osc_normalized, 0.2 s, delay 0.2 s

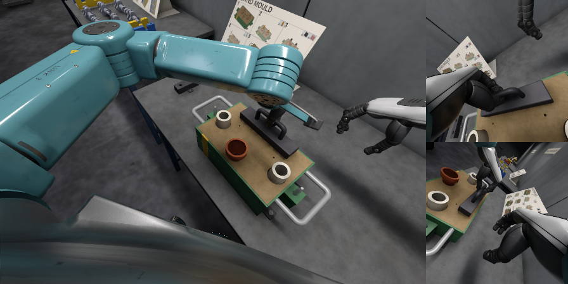R 441 -230 202, 0 1 -100, 71 71 0, 53, tips 15 13 125, 24 80 125, 6 81 125. L 459 -38 173, 0 0 -100, -97 25 0, 0, tips 16 -41 123, 25 -49 125, 7 -47 123. Base. Camera 128 21 526, 52 17 -84, 30 -95 0

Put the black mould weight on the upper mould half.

[0.000, 0.000, 0.000, 0.000, 0.000, 0.000, -0.11, 0.000, 0.000, 0.000, 0.000, 0.000, 0.000, 0.000, 0.000, 0.000, 0.003, 0.000, -0.023, 0.000, 0.000, 0.000, 1.00, 0.000, 0.000, 0.000, 0.000, 0.000, 0.000, 0.000, 0.000, 0.000, 0.000, 0.000, 0.000]
